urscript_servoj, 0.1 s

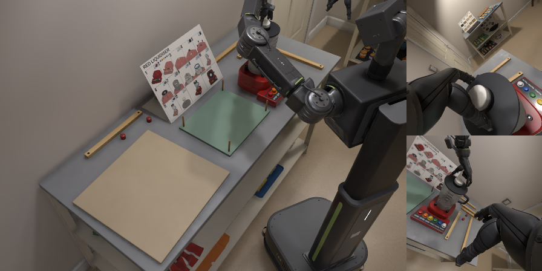R joints 146 52 -110 114 106 -71 42, 449 -155 1285, 0 0 -100, 94 35 0, 81, tips 13 -10 103, 18 88 105, 3 90 105, -11 90 102, -24 88 86. L joints 113 23 -105 60 -55 61 155, 640 69 1194, 1 0 -100, -54 84 0, 81, tips 12 10 103, 20 -89 104, 5 -90 105, -9 -33 55, -18 -33 50. Torso joints 765. Base. Camera -588 881 2051, 62 -25 -74, -39 -92 -1
servoj([2.5425, 0.9039, -1.9165, 1.9935, 1.8553, -1.2446, 0.7268]) # right
rq_move(0) # right
set_thumb([0.013, -0.010, 0.103]) # right
set_index([0.018, 0.088, 0.105]) # right
set_middle([0.003, 0.090, 0.105]) # right
set_ring([-0.011, 0.090, 0.102]) # right
set_little([-0.024, 0.088, 0.086]) # right
servoj([1.9727, 0.4015, -1.8318, 1.0546, -0.9513, 1.0680, 2.7064]) # left
rq_move(0) # left
set_thumb([0.012, 0.010, 0.103]) # left
set_index([0.020, -0.089, 0.104]) # left
set_middle([0.005, -0.090, 0.105]) # left
set_ring([-0.009, -0.033, 0.055]) # left
set_little([-0.018, -0.033, 0.050]) # left
set_torso([0.765])
set_base([0.000, 0.000, 0.0000])

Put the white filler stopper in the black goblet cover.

set_index([0.018, 0.089, 0.105]) # right
servoj([1.9732, 0.3977, -1.8303, 1.0466, -0.9496, 1.0722, 2.7037]) # left
set_thumb([0.012, 0.011, 0.104]) # left
set_index([0.020, -0.090, 0.104]) # left
set_ring([-0.009, -0.033, 0.056]) # left
set_base([0.000, 0.000, 0.0001])
